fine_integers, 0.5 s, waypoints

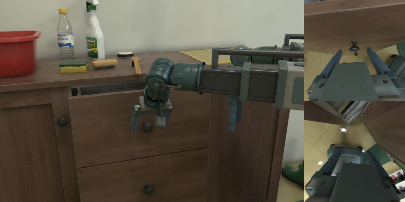R 450 -94 628, 0 0 -100, 0 -100 0, 80. L 661 146 669, 39 -40 -83, -72 -70 0, 80. Camera 251 862 1038, 46 -83 -33, -88 -48 -2
45015,-9368,62806,31396,-5,-27,8000,66115,14624,66897,25805,-10881,7912,8000

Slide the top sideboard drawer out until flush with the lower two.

45043,-9442,62906,31396,-8,-8,8000,60684,20078,66940,25848,-10907,7838,8000
